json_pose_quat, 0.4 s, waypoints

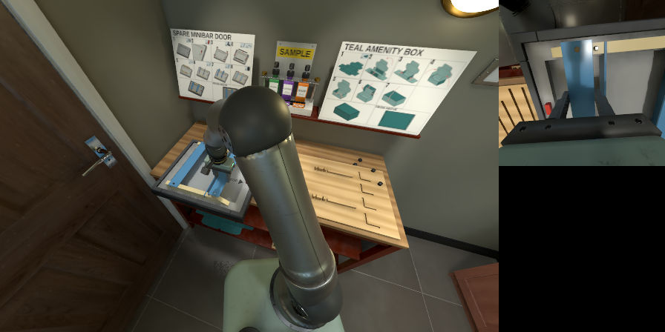R 461 237 105, 0 0 -100, 37 93 0, 46. Base. Camera 10 145 697, 65 -4 -75, -6 -100 0
{"arm": {"position": [0.461, 0.237, 0.105], "rotation": [0.000, 0.188, 0.982, 0.000], "gripper": 0.046}, "base": [0.000, 0.000, 0.000]}

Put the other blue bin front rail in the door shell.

{"arm": {"position": [0.467, 0.251, 0.104], "rotation": [0.001, 0.188, 0.982, 0.000], "gripper": 0.036}}
